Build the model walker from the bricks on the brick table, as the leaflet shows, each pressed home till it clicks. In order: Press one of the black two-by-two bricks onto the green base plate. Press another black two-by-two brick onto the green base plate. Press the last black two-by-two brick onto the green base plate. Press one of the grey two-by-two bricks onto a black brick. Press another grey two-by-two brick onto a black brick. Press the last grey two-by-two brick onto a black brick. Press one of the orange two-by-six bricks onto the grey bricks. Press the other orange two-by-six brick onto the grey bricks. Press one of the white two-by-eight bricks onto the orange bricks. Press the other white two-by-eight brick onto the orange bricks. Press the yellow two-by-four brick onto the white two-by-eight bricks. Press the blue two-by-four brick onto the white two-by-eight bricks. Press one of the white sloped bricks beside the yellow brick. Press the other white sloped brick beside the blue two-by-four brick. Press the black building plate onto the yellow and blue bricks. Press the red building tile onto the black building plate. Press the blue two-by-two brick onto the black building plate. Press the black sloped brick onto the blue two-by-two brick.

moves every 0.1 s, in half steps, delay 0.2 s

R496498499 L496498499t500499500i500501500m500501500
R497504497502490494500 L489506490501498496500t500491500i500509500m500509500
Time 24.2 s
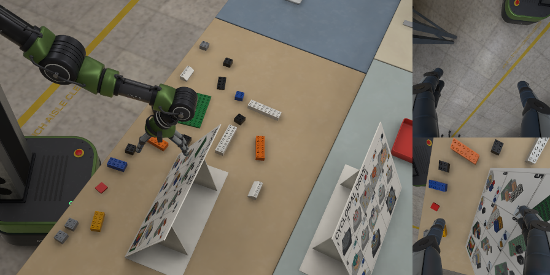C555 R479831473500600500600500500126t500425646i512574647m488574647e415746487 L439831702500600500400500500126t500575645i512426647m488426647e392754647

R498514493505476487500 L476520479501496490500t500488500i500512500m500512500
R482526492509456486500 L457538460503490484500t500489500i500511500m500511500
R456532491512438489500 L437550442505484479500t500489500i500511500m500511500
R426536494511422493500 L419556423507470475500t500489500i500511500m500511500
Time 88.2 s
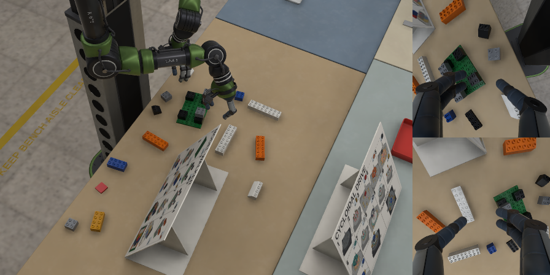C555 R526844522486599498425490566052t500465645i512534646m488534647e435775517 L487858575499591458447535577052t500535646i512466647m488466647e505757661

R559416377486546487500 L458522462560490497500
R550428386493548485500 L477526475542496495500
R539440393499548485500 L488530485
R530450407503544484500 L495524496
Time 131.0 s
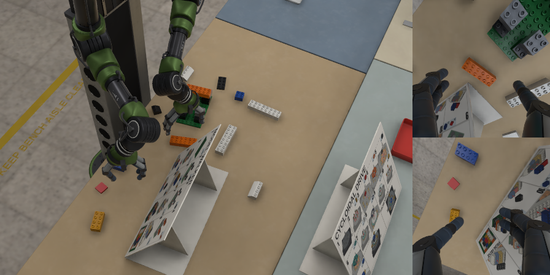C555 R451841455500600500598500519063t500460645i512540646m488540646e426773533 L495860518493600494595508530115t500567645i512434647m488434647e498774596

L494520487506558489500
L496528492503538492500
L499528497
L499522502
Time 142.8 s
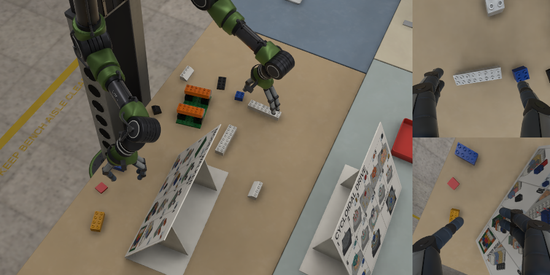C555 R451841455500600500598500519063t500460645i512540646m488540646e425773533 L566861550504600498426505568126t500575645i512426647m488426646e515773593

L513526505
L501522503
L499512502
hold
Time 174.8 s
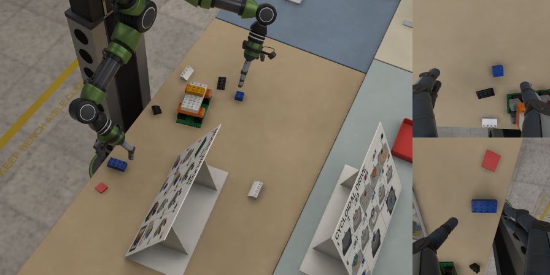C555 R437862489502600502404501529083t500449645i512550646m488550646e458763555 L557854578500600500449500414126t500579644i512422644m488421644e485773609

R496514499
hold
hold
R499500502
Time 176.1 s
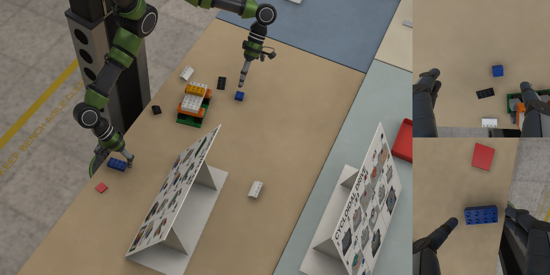C555 R436873489500600500406500535083t500449645i512550646m488550646e459765551 L557854578500600500449500414126t500579644i512422644m488421644e485773609

R498504499
hold
hold
hold
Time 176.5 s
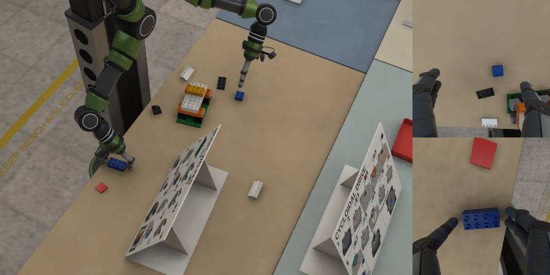C555 R436876489500600500406500535083t500449645i512550646m488550646e458766550 L557854578500600500449500414126t500579644i512422644m488421644e485773609

R499502502t500509500i500491500m500491500
Rt500513500i500488500m500488500
Rt500513500i500488500m500488500
R498502499t500512500i500488500m500488500
Rt500504500i500488500m500488500
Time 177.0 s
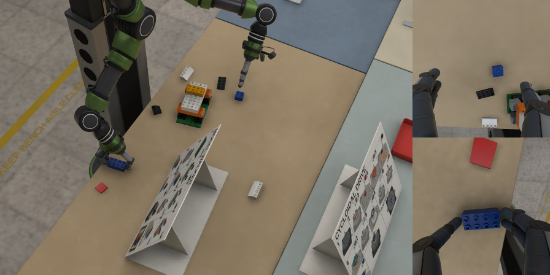C555 R436877490500600500406500535066t500459645i512541647m488541646e458766550 L557854578500600500449500414126t500579644i512422644m488421644e485773609

R498496499t500512498i500491499m500491499
R500474500500498500500t500526493i500483496m500483496
R502448501501492498500t500538487i500475493m500475493
R513440500506464496500t500536488
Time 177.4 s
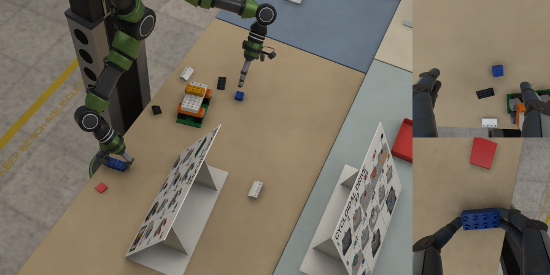C555 R436876489500600500406500535059t500461645i512537647m488537647e458766549 L557854578500600500449500414126t500579644i512422644m488421644e485773609

R523448500513432492500i500471493m500471493
R536466500521404488500
R540478501524388485500
R547484504526380486500
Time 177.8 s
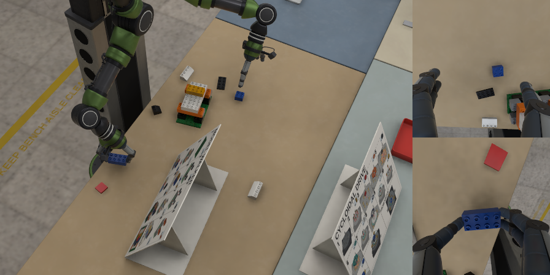C555 R438868490502600504401501513057t500464644i512538647m488538647e456765553 L557854578500600500449500414126t500579644i512422644m488421644e485773609

R553486506524378485500
R560490510519376488500
R564494516513376487500
R566498523502376488500
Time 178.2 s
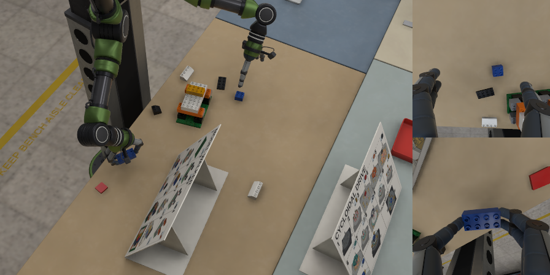C555 R446865491501598519414510451057t500464644i512538647m488538647e439770548 L557853578500600500449500414126t500579644i512422644m488421644e485773609

R564500530493376485500
R560498535486378480500
R556496540485378476500
R551492541486380472500
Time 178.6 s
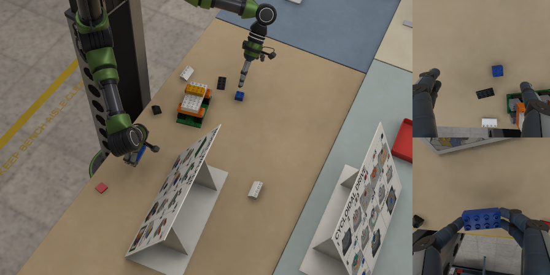C555 R456865494494598517466514407057t500464644i512538647m488538647e427772539 L557854578500600500449500414126t500579644i512422644m488421644e485773609

R549490542489380471500
R546488543491380470500
R544486545493380470500
R541484546497378472500
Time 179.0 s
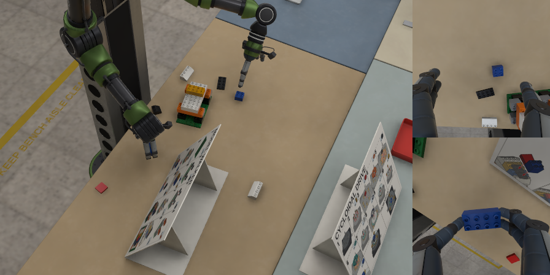C555 R465864500500600507534506406057t500464644i512538647m488538647e418771536 L557854578500600500449500414126t500579644i512422644m488421644e485773609

R541482548499378472500
R541480548501378473500
R540478550501380473500
R540478550502380475500
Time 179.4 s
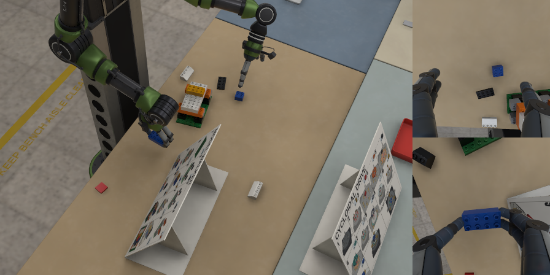C555 R472861508511599509586494449057t500464644i512538647m488538647e411771530 L557854578500600500449500414126t500579644i512422644m488421644e485773609

R540476550502378475500
R542476550501378477500
R541476552500378477500
R541476552499378478500
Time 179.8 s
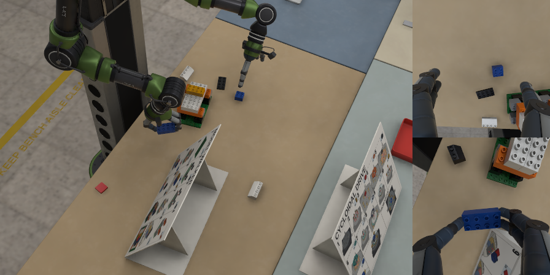C555 R479858516516597519597481515057t500464644i512538647m488538647e408771523 L557854578500600500449500414126t500579644i512422644m488421644e485773609

R541476552497378478500
R541474554496378480500
R541474554496378480500
R538474555494376481500
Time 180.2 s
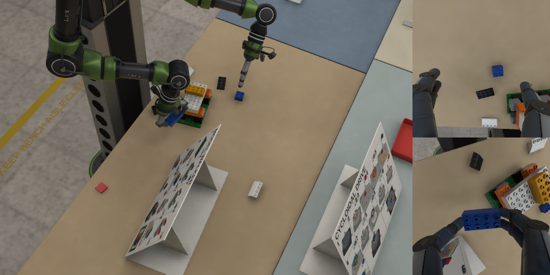C555 R486854524511595528563471572057t500464644i512538647m488538647e408771516 L557854578500600500449500414126t500579644i512422644m488421644e485773609

R538474555491376482500
R538476555488378481500
R539480558486378480500
R535480557483378481500
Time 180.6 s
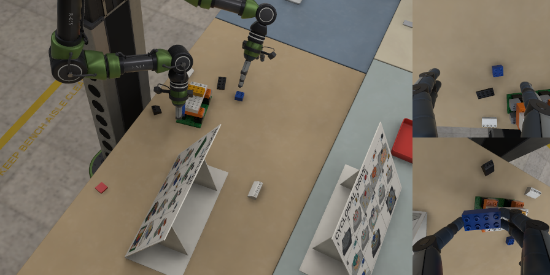C555 R492850533500596529498471596057t500464644i512538647m488538647e411772511 L557854578500600500449500414126t500579644i512422644m488421644e485773609

R534480556481380483500
R529476552479386482500
R526476547479394482500
R520488539478410484500
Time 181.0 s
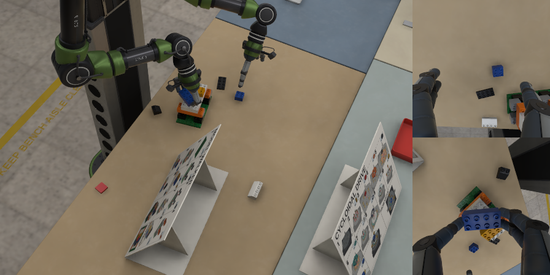C555 R498846542494598516435483574057t500464644i512538647m488538647e415772508 L557854578500600500449500414126t500579644i512422644m488421644e485773609

R517506531481428487500
R510524520488454492500
R505532510
R499526502
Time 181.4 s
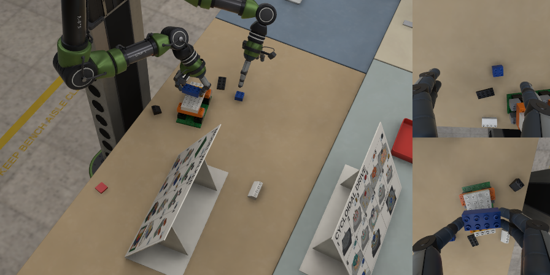C555 R502845548497600502406497535057t500464644i512538647m488538647e417772505 L557854578500600500449500414126t500579644i512422644m488421644e485773609

hold
hold
hold
hold
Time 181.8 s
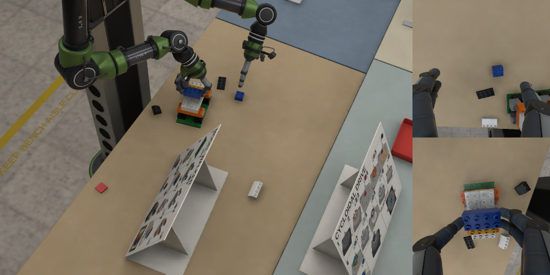C555 R503849549498600501404498529057t500464644i512538647m488538647e418773506 L557854578500600500449500414126t500579644i512422644m488421644e485773609

hold
R499508502498500499500
R501518503
R501526503
R501528503
R501524504
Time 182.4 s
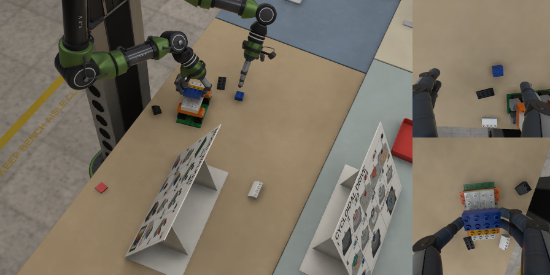C555 R503850549499600500404499529057t500464644i512538647m488538647e418773506 L557854578500600500449500414126t500579644i512422644m488421644e485773609

R501518504
R499514502
R499512502
R498512499
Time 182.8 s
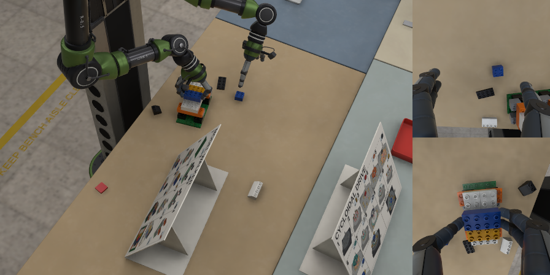C555 R503854549499600500404499529057t500464644i512538647m488538647e420773507 L557854578500600500449500414126t500579644i512422644m488421644e485773609

R498514499
R498520499
R498524499
R498526499
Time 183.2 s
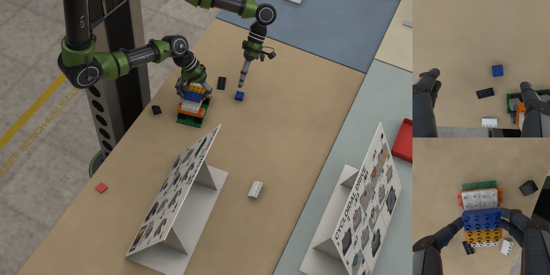C555 R503855550499600500404499529057t500464644i512538646m488538646e420773507 L557853578500600500449500414126t500579644i512422644m488421644e485773609

R498526499
R498526499
R498524499
R496514501
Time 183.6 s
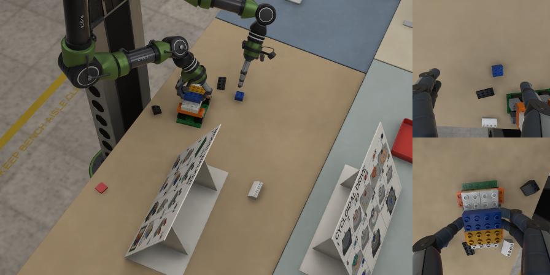C555 R503857550499600500404499529057t500465644i512538646m488538646e421773507 L556853578500600500449500414126t500579644i512422644m488421644e485773609

R496502501
R496500501
hold
hold
hold
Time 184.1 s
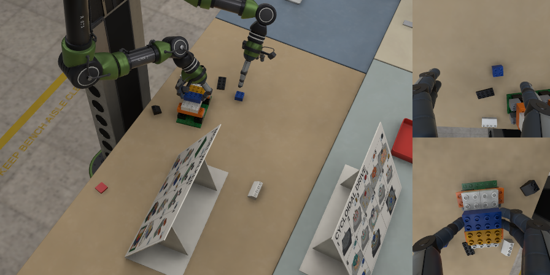C555 R503856550498600500404498529057t500465644i512539646m488539646e420773507 L557854578500600500449500414126t500579644i512422644m488421644e485774609

Rt500526493i500478496m500478496 L486500504505516498500t500494502i500504502m500505502
R498500499t500509498i500492499m500492499 L472504507511534493500t500487502i500512502m500513502
R498498499t500499500i500501500m500501500 L451506515516558491500i500512502m500512502
R498494499t500498500i500502500m500502500 L436506520518578489500t500488500i500511501m500512501
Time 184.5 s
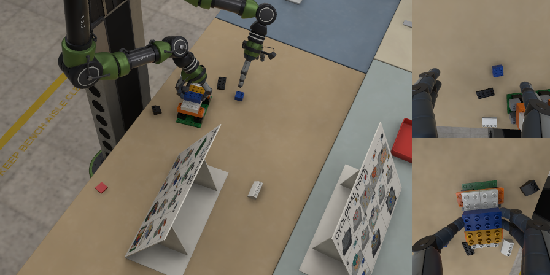C555 R503856550499600500404499529057t500464644i512539646m488539646e420773507 L557854578500600501448501415126t500578644i512422645m488422645e485773609

R498474499t500497500i500503500m500503500 L421506528522596493500t500489500i500512500m500512500
R497452497500502500500t500497500i500504500m500504500 L414506529522606493500t500489500i500512500m500512500
R489434471503518503500t500491501i500506500m500506500 L410508533520612496500t500490500i500512500m500511500
R478428440504536508500t500492501i500504500m500504500 L410508533519614500500t500495500i500503500m500503500
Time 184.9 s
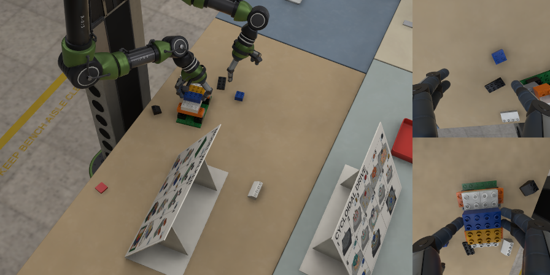C555 R503855550498600500404499529063t500461644i512541646m488541646e420773507 L548855581508599509420512441106t500561646i512438647m488439647e479772613

R467426404505556510500t500495501 L414508534518616504500t500483500i500512501m500512501
R459426384504566512500 L416506535514616507500t500497500i500503500m500503500
R452428369502574511500 L418506535513616511500t500486499i500513500m500512500
R449430366501576511500 L420506536510614514500t500506499i500498499m500497499
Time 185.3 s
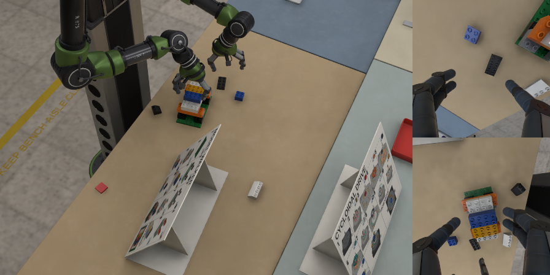C555 R501844542496600502410495543075t500453645i512546646m488546646e414772505 L534856586516598512401516502084t500550646i512448647m488449647e474769623

R447432365497580509500 L422506535508614520500t500506500
R445432365495582509500 L427506534507614523500i500494500
R445434365493584508500 L429508533505614527500
R443434364491584508500 L433508530502612530500m500499500
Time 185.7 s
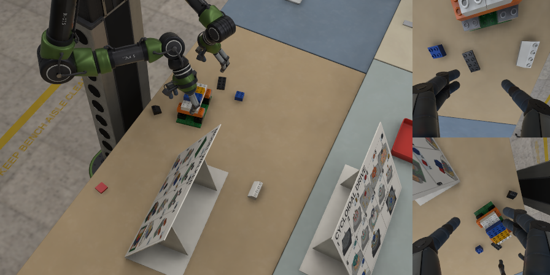C555 R493833521492599507436489576076t500453645i512546646m488546646e403769509 L521857592516598507423508563077t500547645i512453647m488453647e474766636

R441434365489586507500 L434512526503610535500
R439432365488586504500 L435514522502608539500
R438432367487586502500 L438514515502602539500
R439434369487586502500 L446514505502594539500
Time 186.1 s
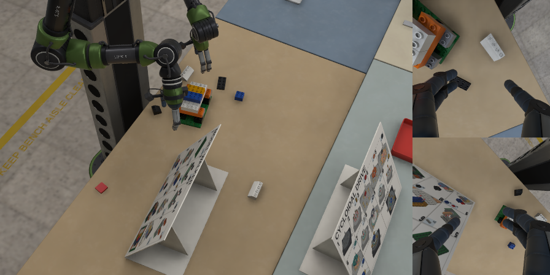C555 R484822499492599508478490597076t500453645i512546646m488546646e399768521 L509858596503600503475498597083t500551646i512450647m488450646e482763648

R441438376487580500500 L452518498503580533500
R446444386488572498500 L461524495503564528500
R453452403489560496500 L474528495502540518500
R460460421489548494500 L488530498
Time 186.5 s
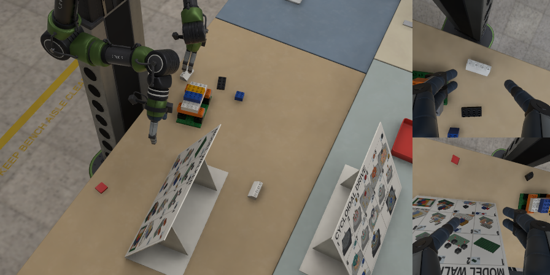C555 R474811478495600506525496597076t500453645i512546646m488546646e407769532 L499861598484598507530498595083t500551646i512450647m488450646e495763651

R468470440491536497500 L496522499
R476478458494524498500
R485486476496514499500
R493492489
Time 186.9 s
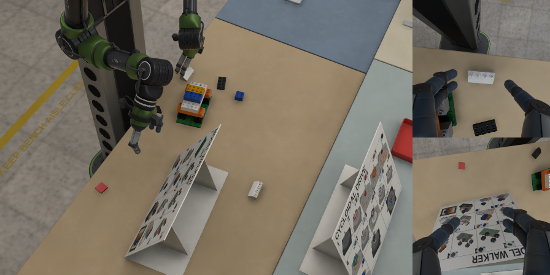C555 R468804464500600502552499585076t500453645i512546646m488546646e416771534 L496865598478597512547500589083t500551646i512450647m488450646e500765648

hold
hold
hold
L498520499
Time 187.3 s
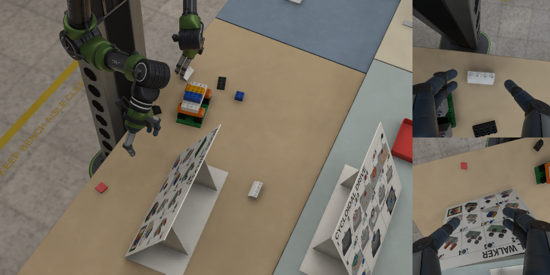C555 R466802461500600500557500582076t500453645i512546646m488546646e418772534 L496866598478597512546500589083t500551646i512450647m488450646e499765648

L500538500
L500550500
L500550500
L500542500
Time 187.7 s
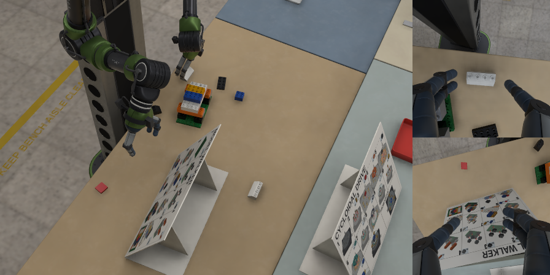C555 R466802461500600500557500582076t500453645i512546646m488546646e418772534 L496869598478597512546500589083t500551646i512450647m488450646e500766647

L500532500
L500518500
hold
hold
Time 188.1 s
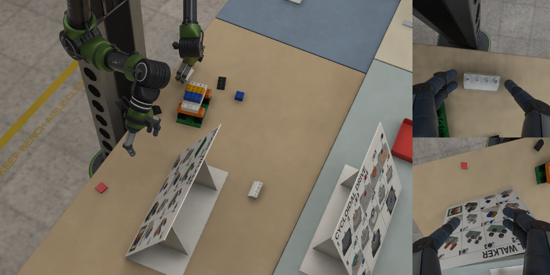C555 R466802461500600500557500582076t500453645i512546646m488546646e418772534 L496876598478597512546500589083t500551646i512450647m488450646e499768642

hold
L500502500t500497500i500504500m500505500
Lt500489500i500512500m500513500
Lt500489500
L499502502t500489500i500512500m500512501
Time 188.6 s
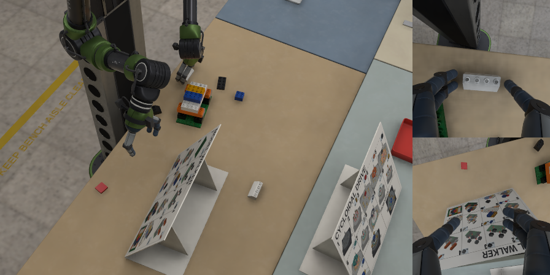C555 R466802461500600500557500582076t500453645i512546646m488546646e418772534 L496877598478597512546500589080t500549646i512452647m488452646e499768642

Lt500488500i500512500m500512501
L499498502500500500500t500499500i500503500m500512500
L499480504t500494499i500505499m500505499
L499456502500498500500t500480495i500515497m500514497
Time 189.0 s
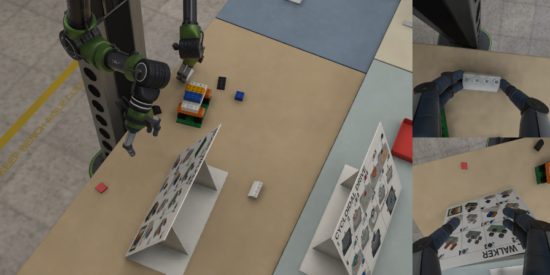C555 R466802461500600500557500582076t500453645i512546646m488546646e418772534 L496877597478597511546500589059t500539646i512462647m488462647e499768642

L502434488496476494500t500465489i500524494m500522494
L507424475491450489500t500464487i500527493m500526493
L510422459486422485500t500464488i500529493m500528493
L513424450484406484500i500530492
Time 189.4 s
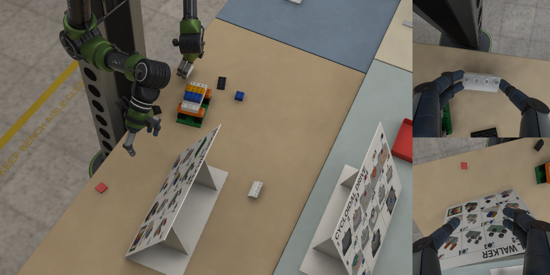C555 R466802461500600500557500582076t500453645i512546646m488546646e418772534 L496870597479597509541501591057t500537645i512463647m488463647e499766645

L516426440486398487500t500466489m500529493
L519428433486394491500
L522436429489392496500
L525446426491392501500
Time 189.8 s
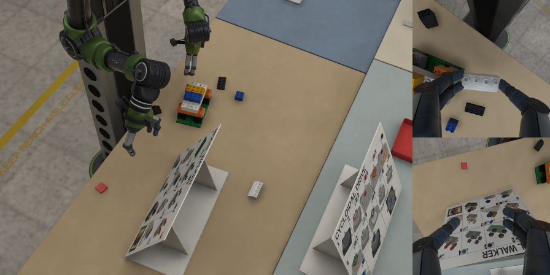C555 R466802461500600500557500582076t500453645i512546646m488546646e418772534 L499857588488599492491507599057t500536645i512463647m488462647e490763650

L526456424491392508500
L525464426494394513500
L523468434493402519500
L520476443495414521500
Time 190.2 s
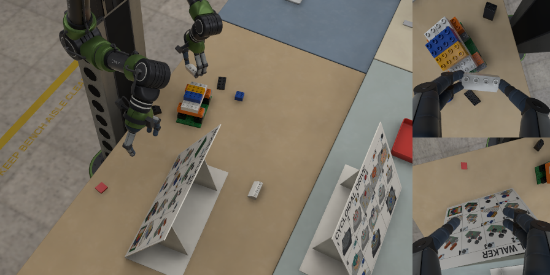C555 R466802461500600500557500582076t500453645i512546646m488546646e418772534 L503849576496598481436512576057t500536645i512463647m488462647e481764646

L517492457495432520500
L513510469497450516500
L508522482499470510500
L503526491
